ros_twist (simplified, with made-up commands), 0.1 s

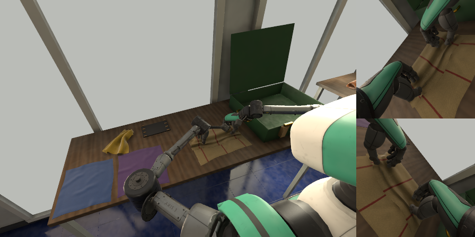R 575 -77 41, 0 0 -100, 91 40 0, 16, tips 16 32 123, 21 62 125, 4 65 125, -13 65 121, -28 67 110. L 566 78 41, -1 0 -100, -91 41 1, 19, tips 15 -30 124, 21 -64 125, 4 -64 125, -13 -65 122, -28 -67 109. Base. Camera 7 337 700, 75 -18 -63, -29 -95 -8

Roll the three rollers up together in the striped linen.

right_twist: {linear: {x: 0.021, y: -0.001, z: 0.004}, angular: {x: 0.00, y: 0.00, z: 0.00}}
right_gripper: {position: 0.006}
right_thumb: {thumb_x: 0.013, thumb_y: 0.059, thumb_z: -0.015}
right_index: {index_x: 0.000, index_y: -0.030, index_z: -0.012}
right_middle: {middle_x: -0.003, middle_y: -0.023, middle_z: -0.003}
right_ring: {ring_x: 0.000, ring_y: 0.000, ring_z: 0.000}
right_little: {little_x: 0.000, little_y: 0.000, little_z: 0.000}
left_twist: {linear: {x: 0.015, y: -0.005, z: -0.003}, angular: {x: -0.01, y: -0.06, z: 0.03}}
left_gripper: {position: 0.019}
left_thumb: {thumb_x: 0.001, thumb_y: 0.026, thumb_z: 0.017}
left_index: {index_x: -0.003, index_y: -0.017, index_z: 0.010}
left_middle: {middle_x: 0.000, middle_y: 0.000, middle_z: 0.000}
left_ring: {ring_x: 0.000, ring_y: 0.000, ring_z: 0.000}
left_little: {little_x: 0.000, little_y: 0.000, little_z: 0.000}
cmd_vel: {linear: {x: 0.000, y: 0.000}, angular: {z: 0.00}}
